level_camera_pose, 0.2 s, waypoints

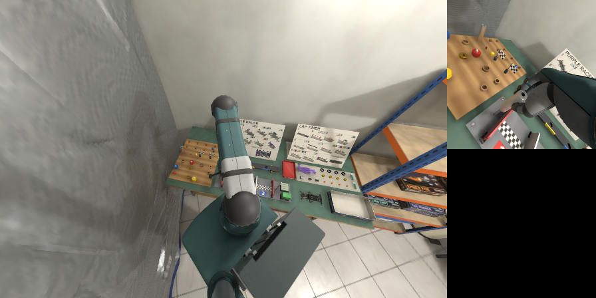R -21 906 487, -7 100 5, -8 -5 100, 10, tips 15 33 124, 25 61 126, 6 55 125. Base. Camera 1053, 0 81 59, 100 0 0
R495726372493600505492495600010t500500500i500500500m500500500 B500500500

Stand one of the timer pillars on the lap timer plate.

R495734372493600505492495600000t505514496i497486495
